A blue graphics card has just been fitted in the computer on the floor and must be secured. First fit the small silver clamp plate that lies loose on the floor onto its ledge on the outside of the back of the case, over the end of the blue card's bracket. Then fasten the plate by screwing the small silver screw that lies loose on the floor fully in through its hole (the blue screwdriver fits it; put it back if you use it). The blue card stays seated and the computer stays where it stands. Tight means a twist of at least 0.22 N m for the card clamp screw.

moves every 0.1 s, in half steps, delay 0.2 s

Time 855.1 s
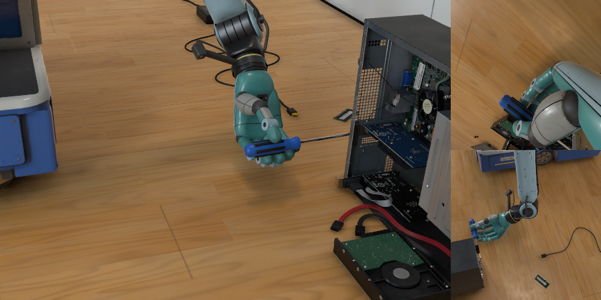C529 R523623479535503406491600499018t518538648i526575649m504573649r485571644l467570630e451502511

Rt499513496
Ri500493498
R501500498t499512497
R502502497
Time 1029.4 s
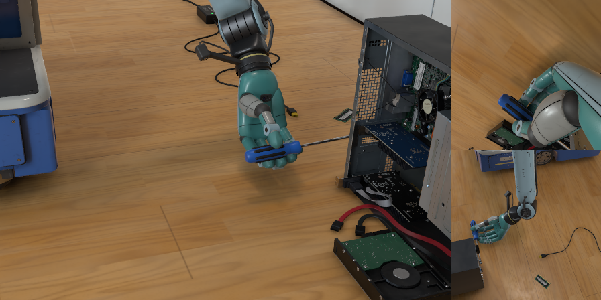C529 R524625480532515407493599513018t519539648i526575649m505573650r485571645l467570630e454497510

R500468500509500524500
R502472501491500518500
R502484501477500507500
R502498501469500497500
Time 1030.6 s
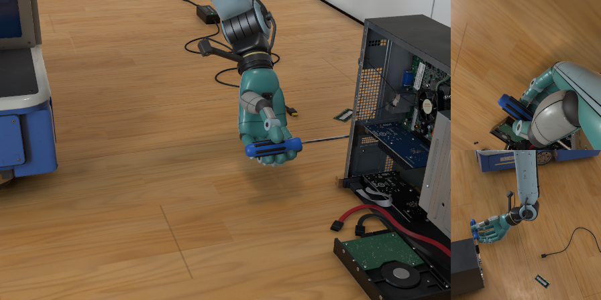C529 R524623480532506405491600503018t519539648i526575649m505574650r485571645l467570630e453502511

R500508500501500494500e489510495
R502514501506500490500t498520493i499489497m500493497e487510494
R502512501514500492500
R502504501523500500500
R501496498531498507500
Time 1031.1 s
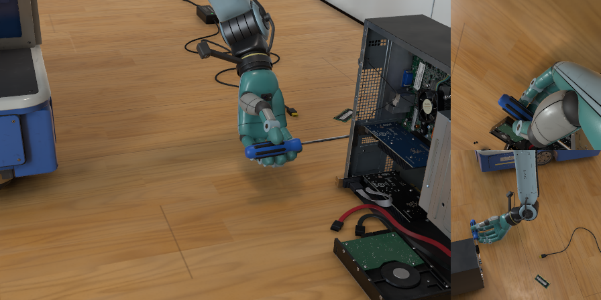C529 R524624480532506405494600505018t519539648i526575649m505574650r485571645l467570630e451503511

R500490500533500511500
R501484506527504514500
R499480513512512515500
R499486513495512509500
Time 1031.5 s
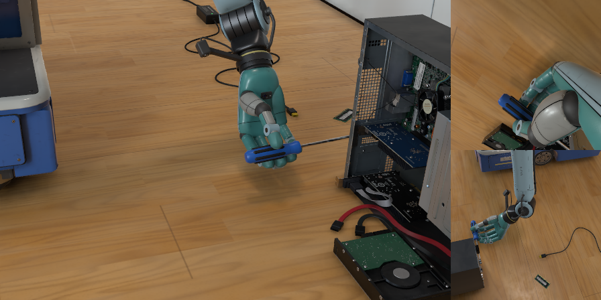C529 R524625480532521408491598519018t519539648i526575650m505574650r485571645l467570630e456491509

R501494510480508502500
R501502506470504496500
R502504501465500492500
R503504488472488492500e474554508
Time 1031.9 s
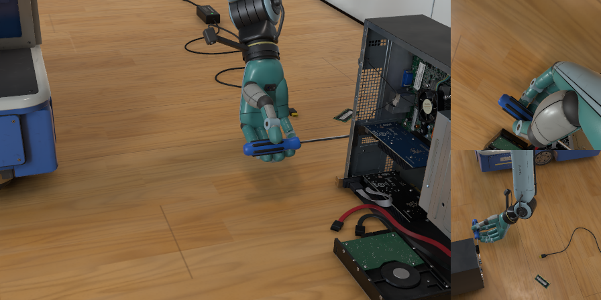C529 R523623482526520406488598518018t519539648i526575650m505574650r485571645l467570630e456495510

R504502474484478495500e492504498
R504496474504478500500e515452491
R503494483519484507500e528424485
R502492492530492512500
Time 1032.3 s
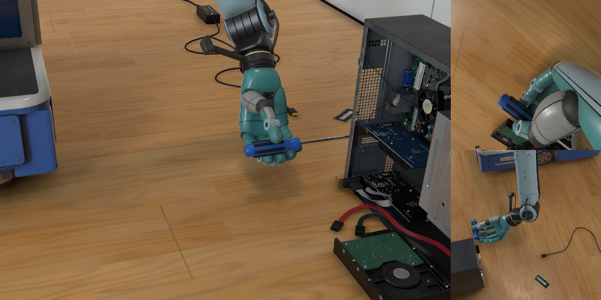C529 R524623479532507406491599504018t519539648i526575650m505574650r485571645l467570630e454500511

R500490500533500511500
R499492513527512510500
R498494527514522504500
R498500527497522501500
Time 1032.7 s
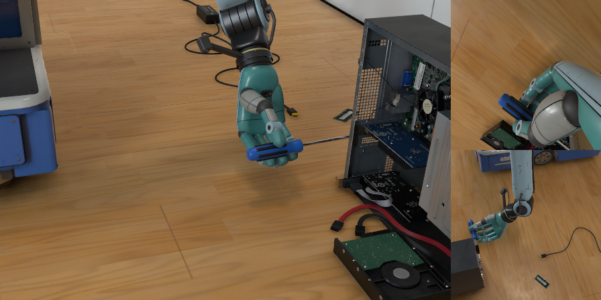C529 R524623478536521409486597517018t519539648i526575650m505574650r485571645l467570630e459488509

R499504521482514496500
R501506510470506491500
R501506503466502491500e461594518
R500504496473496490500
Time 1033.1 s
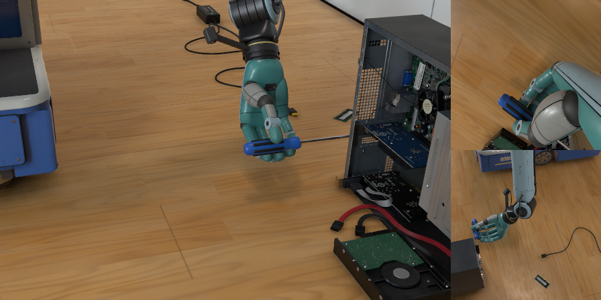C529 R524623481527520406487598518018t519539648i526575650m505574650r485571645l467570630e457494511

R502502489484490495500
R502500489492488498500
hold
hold
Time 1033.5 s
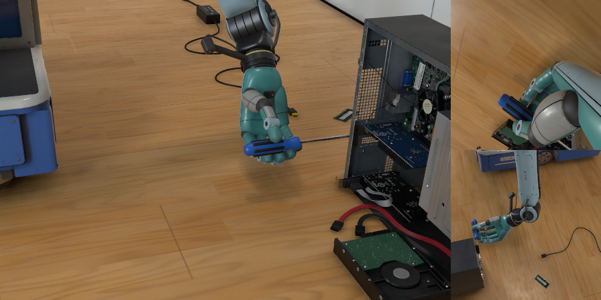C529 R524623480529507405491599504018t519539648i526575650m505574650r485571645l467570630e454501512

hold
hold
R500492500499500506500
R500486500500500512500
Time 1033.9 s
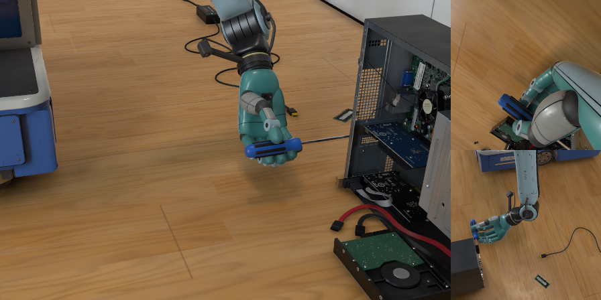C529 R524623480532506405491600503018t519539648i526575650m505574650r485571645l467570630e454501512

R502482501508500514500
R503484499519502514500
R503488499529502513500
R499492497534502509500
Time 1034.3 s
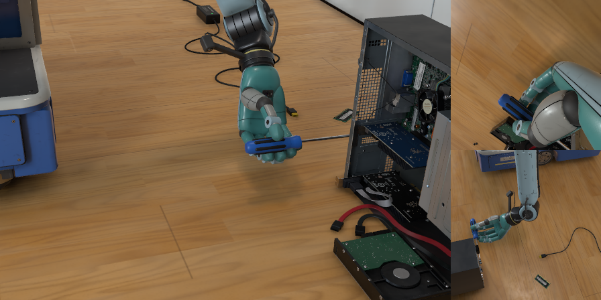C529 R524621480532510406485599506018t519539648i526575650m505574650r485571645l467570630e457497512

R498508499530502497500
R497522501521502485500
R498528499503502480500
R498522499485500482500
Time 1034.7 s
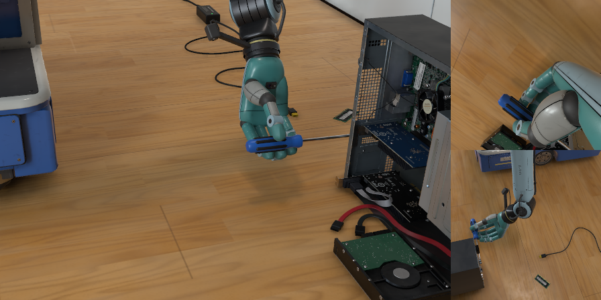C529 R524623480531525408485597521018t519539648i526575650m505574650r485571645l467570630e461487510

R497516501472500485500
R497508501467500489500
R499492502471500501500
R499476502481500516500t499519494
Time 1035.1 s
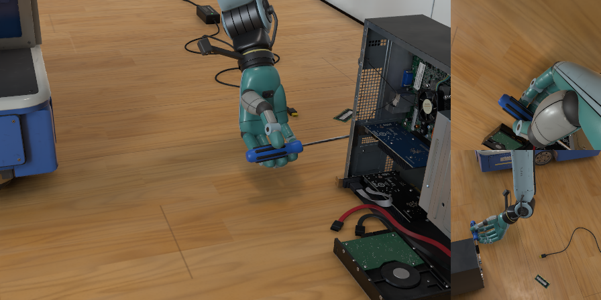C529 R524625480532513406493599512018t519539648i526575650m505574650r485571645l467570630e456497511

R499472502499500521500
R500476500516500519500
R498484499528500515500
R499490497533502511500
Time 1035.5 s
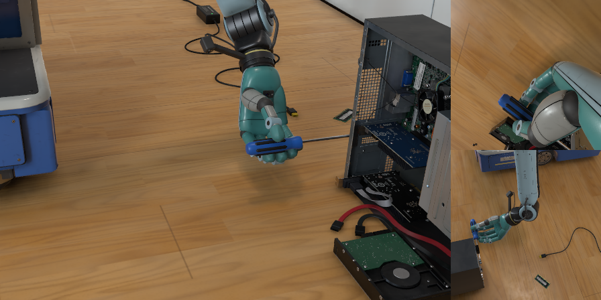C529 R524622480531511406486599507018t519539648i526575650m505573650r485571645l467570630e457496512

R498508499529502499500
R498522499521502485500
R498528499503502480500
R500522500485500482500
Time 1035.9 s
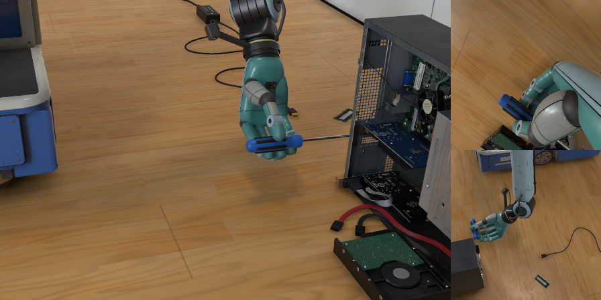C529 R524623480531525408484596521018t519539648i526575650m505573650r485571645l467570630e461486509

R501514503472500485500
R499508502468500487500
R499498502473500495500
R497490501481500505500
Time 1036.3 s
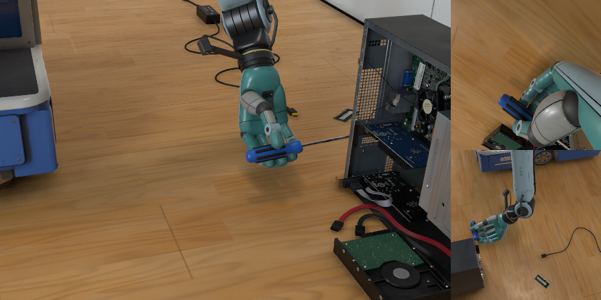C529 R524625480532516407492599514018t519539648i526575650m505573649r485571645l467570630e458493510

R499486502
hold
hold
R500498500499500502500
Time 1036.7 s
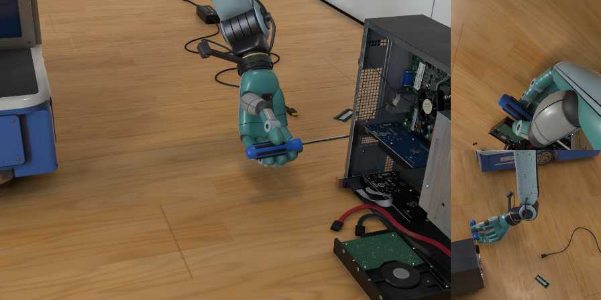C529 R524623480532507405491600504018t519539648i526575650m505573649r485571645l467570630e455500512

hold
hold
hold
R502500501
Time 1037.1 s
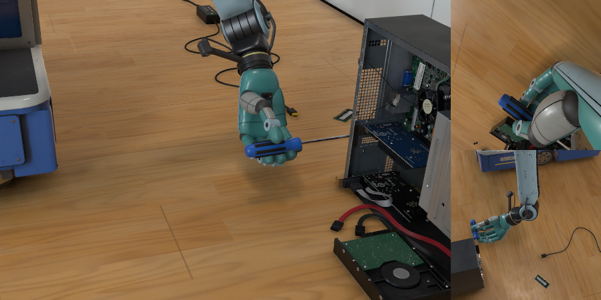C529 R524623480532506405491600504018t519539648i526575650m505573649r485571645l467570630e455500512

hold
R503500502
hold
hold
hold
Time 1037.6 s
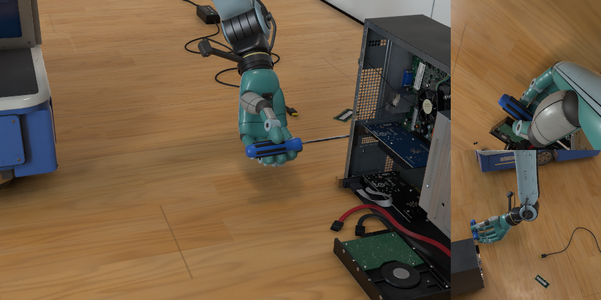C529 R524623480532506405491600504018t519539648i526575650m505573649r485571645l467570630e454501512

hold
Ri498488496
hold
R503498499
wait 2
R503496499514500504500
R503492499528500508500
R503488499542500512500e547394477
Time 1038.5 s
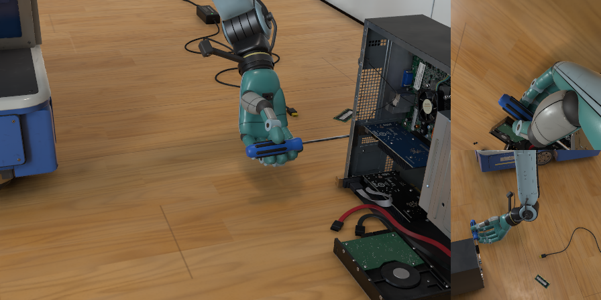C529 R524623480532507405490599505018t519539648i525575649m505573649r485571645l467570630e455500512

R503488499547500515500
R503486499550502514500
R504486498552502515500
R503486495552502515500
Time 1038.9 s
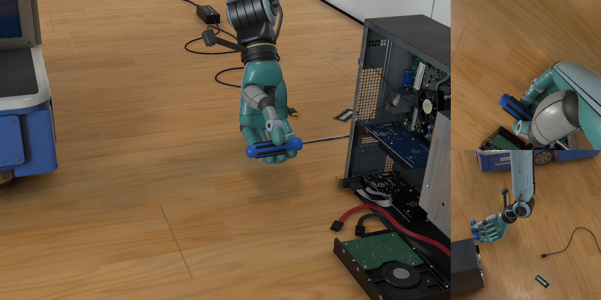C529 R524623480531530410483595526018t519539648i525575649m505573649r485571645l467570630e462485508

R503488495552502515500
R503488495552502515500
R504488493550502514500
R505488491550502514500
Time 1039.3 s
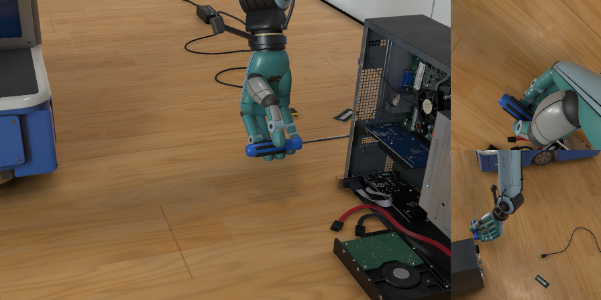C529 R524623480527555421476583550018t519539648i525575649m505573649r485571645l467570630e469471501

R504488490550502514500
R505490491552502515500
R504490490552500515500
R506492490552500515500
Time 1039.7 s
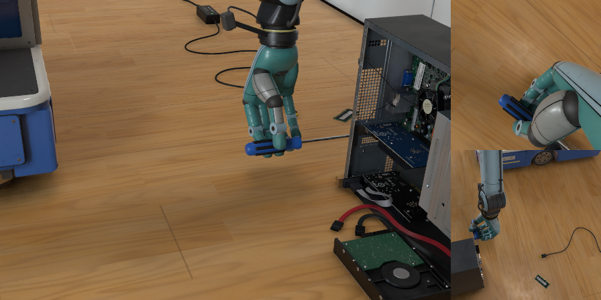C529 R524622480521575438470566569018t519539648i525575649m505573649r485571645l467570630e476463490

R506494490552500515500
R506496490553502514500
R505496491552502511500
R504496490552502511500
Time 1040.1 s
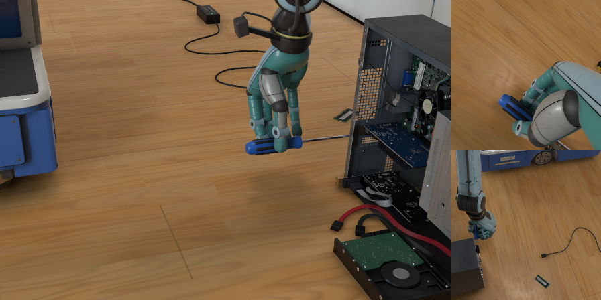C529 R524622480514590459465543583018t519539648i525575649m505573649r485571645l467570630e477463478

R506498490552500511500
R506498490552500511500
R505500489552502511500
R505500489552502511500
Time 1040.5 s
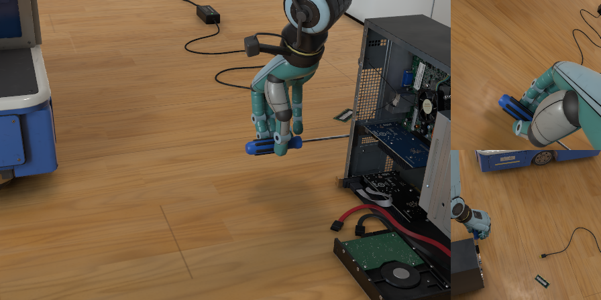C529 R524622479508598484463518591018t519538648i525575649m505573649r485571645l467570630e476469467

R506500490550502510500
R506500490546502509500
R505500491541502509500
R504500493537502509500
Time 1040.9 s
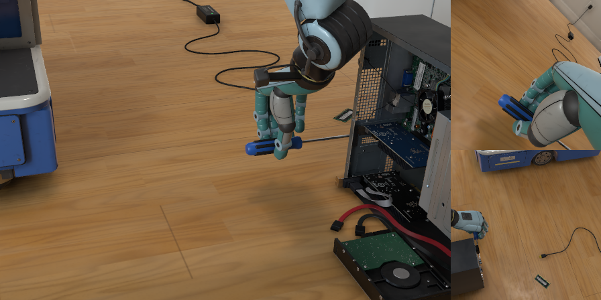C529 R524622479502599510464491593018t518538648i525575649m505573649r485571645l467570630e471483458

hold
R502498497515500502500
hold
hold
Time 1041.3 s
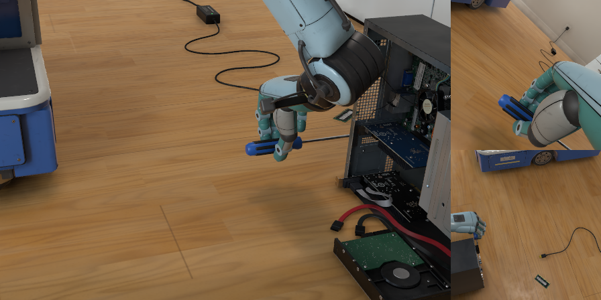C529 R524622479498597525464476590018t519538648i525575649m505573649r485571645l467570630e464498455

hold
hold
R502498501494500501500
R502496501490500501500
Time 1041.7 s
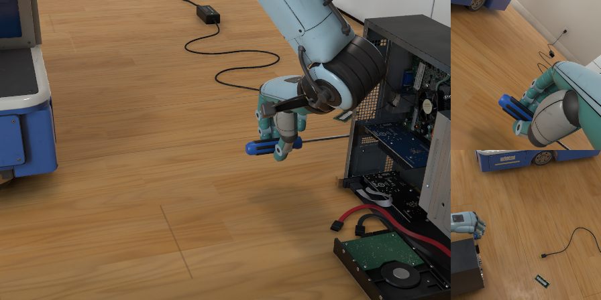C529 R524622479498596526464475590018t518538648i525575649m505573649r485571645l467570630e464500455

R499494502483498501500
R494492501483498501500
R493492500484498499500t499520493i500489497e521444511
R488496500488500500500e516454508
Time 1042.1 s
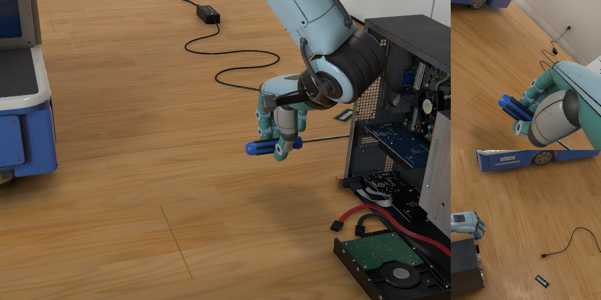C529 R524622479497598520464481591018t518538648i525575649m505573649r485571645l467570630e467494456

R490498501489500498500e512460507
R493498503488500497500
R494498506478500494500
R496498507466500491500
